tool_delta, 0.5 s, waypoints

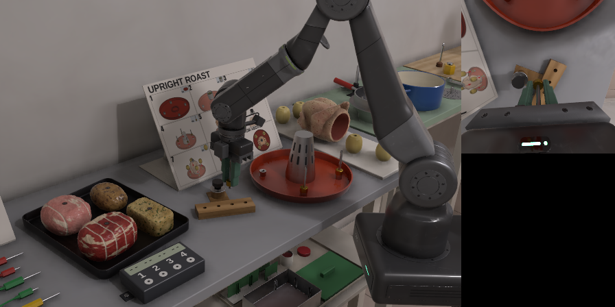R 15 688 1230, -1 100 0, 68 0 -73, 21. Camera 763, 1 45 89, 100 -2 0

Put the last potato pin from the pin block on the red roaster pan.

R616475504500501400494
